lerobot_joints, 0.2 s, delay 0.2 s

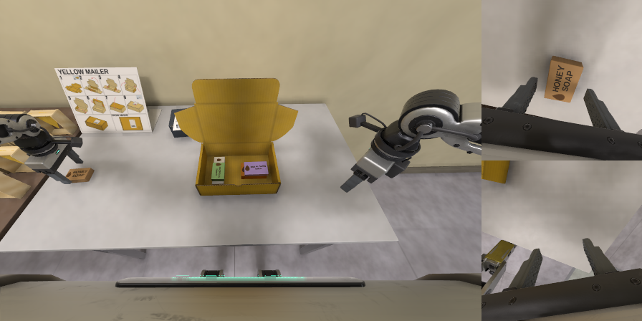R joints 71 78 -83 128 -100 84 11, 324 -300 161, 0 0 -100, 64 -77 0, 66. L joints 80 63 -118 51 -77 58 -97, 425 602 44, -2 14 -99, -100 -9 1, 75. Torso joints 456. Base. Head 0 54. Camera 113 0 539, 58 0 -81, 0 -100 0
{"right_j1.pos": 71.3, "right_j2.pos": 77.8, "right_j3.pos": -83.1, "right_j4.pos": 128.3, "right_j5.pos": -100.2, "right_j6.pos": 83.6, "right_j7.pos": 11.0, "right_grip.pos": 60, "left_j1.pos": 79.8, "left_j2.pos": 63.2, "left_j3.pos": -118.4, "left_j4.pos": 50.7, "left_j5.pos": -77.2, "left_j6.pos": 57.6, "left_j7.pos": -97.4, "left_grip.pos": 69, "t1.pos": 456.2, "forward.pos": 0.0, "left.pos": 0.0, "turn_left.pos": 0.0, "pan.pos": -0.1, "tilt.pos": 54.3}

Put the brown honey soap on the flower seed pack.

{"right_j1.pos": 71.4, "right_j2.pos": 77.8, "right_j3.pos": -83.0, "right_j4.pos": 128.4, "right_j5.pos": -100.0, "right_j6.pos": 83.7, "right_j7.pos": 11.0, "right_grip.pos": 60, "left_j1.pos": 76.4, "left_j2.pos": 59.5, "left_j3.pos": -121.5, "left_j4.pos": 45.5, "left_j5.pos": -71.2, "left_j6.pos": 53.8, "left_j7.pos": -100.2, "left_grip.pos": 69, "t1.pos": 455.3, "forward.pos": 0.1, "left.pos": 0.0, "turn_left.pos": 0.0, "pan.pos": -0.1, "tilt.pos": 54.3}
